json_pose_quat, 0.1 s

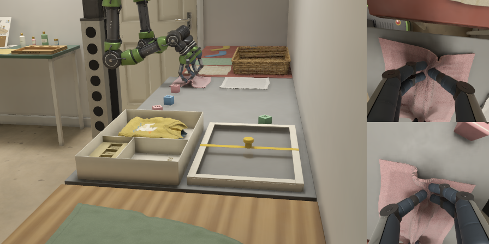R 438 -172 38, 0 0 -100, -95 -31 0, 2, tips 0 -10 142, 12 10 144, -12 10 145. L 440 3 39, -1 0 -100, 100 2 -1, 1, tips 0 8 142, 12 -10 145, -12 -10 145. Base. Camera 901 -2370 560, -21 92 -32, 98 21 -3
{"right": {"position": [0.438, -0.172, 0.038], "rotation": [0.000, 0.811, -0.586, -0.001], "gripper": 0.002, "thumb": [0.000, -0.010, 0.142], "index": [0.012, 0.010, 0.144], "middle": [-0.012, 0.010, 0.145]}, "left": {"position": [0.440, 0.003, 0.039], "rotation": [0.002, -0.700, -0.714, 0.004], "gripper": 0.001, "thumb": [0.000, 0.008, 0.142], "index": [0.012, -0.010, 0.145], "middle": [-0.012, -0.010, 0.145]}, "base": [0.000, 0.000, 0.000]}

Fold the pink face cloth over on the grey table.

{"right": {"position": [0.445, -0.172, 0.056], "gripper": 0.000, "thumb": [0.000, 0.007, 0.134], "index": [0.012, -0.004, 0.138], "middle": [-0.012, -0.004, 0.139]}, "left": {"position": [0.447, 0.003, 0.058], "gripper": 0.000, "thumb": [0.000, -0.009, 0.133], "index": [0.012, 0.005, 0.138], "middle": [-0.012, 0.004, 0.139]}}
